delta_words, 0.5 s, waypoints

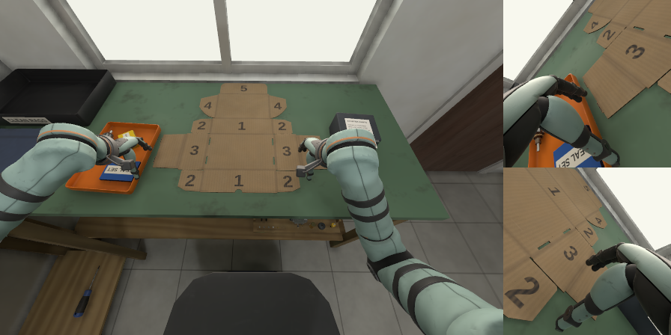R 153 437 285, 0 100 1, -7 -1 100, 81, tips 13 -8 104, 18 86 105, 3 87 105. L -312 441 290, 0 100 -3, 0 -3 -100, 81, tips 13 10 103, 18 -89 104, 3 -90 105. Base. Head 0 45. Camera 1260, 0 85 52, 100 0 0

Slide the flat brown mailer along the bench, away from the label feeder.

R right 17 down 13 away 104 tipaway 2 ccw 13 tipleft 1 close 43t500525500i500478500m500477500 L right 28 down 8 away 72 tipnear 4 B500500500
